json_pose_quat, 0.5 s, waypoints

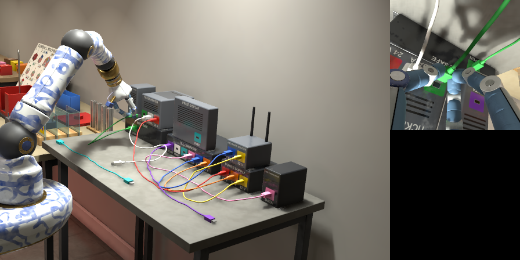R 612 309 118, 49 5 -87, -6 100 3, 5, tips 0 -22 145, 3 2 145, -5 2 147. Base. Camera -424 -1419 653, 59 75 -28, 80 -60 6
{"arm": {"position": [0.612, 0.309, 0.118], "rotation": [0.254, -0.025, 0.967, 0.020], "gripper": 0.005, "thumb": [0.000, -0.022, 0.145], "index": [0.003, 0.002, 0.145], "middle": [-0.005, 0.002, 0.147]}, "base": [0.000, 0.000, 0.000]}

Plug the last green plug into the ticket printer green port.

{"arm": {"position": [0.616, 0.311, 0.118], "rotation": [0.257, -0.024, 0.966, 0.020], "gripper": 0.032, "thumb": [0.000, 0.004, 0.131], "index": [-0.029, -0.017, 0.113], "middle": [0.031, -0.017, 0.112]}}
